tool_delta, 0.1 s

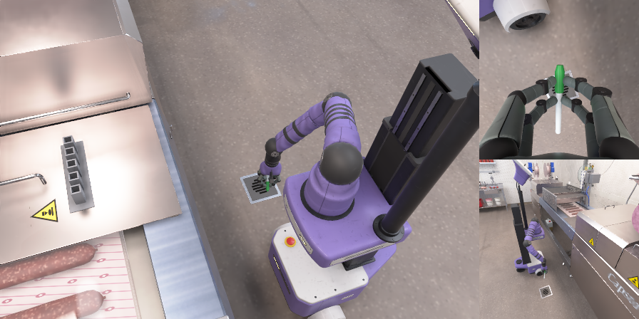R 201 1568 1025, 0 100 0, -100 0 -2, 9, tips 19 -11 146, 18 14 146, -18 10 146, -18 -11 146. Camera 1838, 4 81 59, 100 -5 0

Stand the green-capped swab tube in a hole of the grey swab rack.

R500500478500500500491t500513494i500482492m500484492r500517492
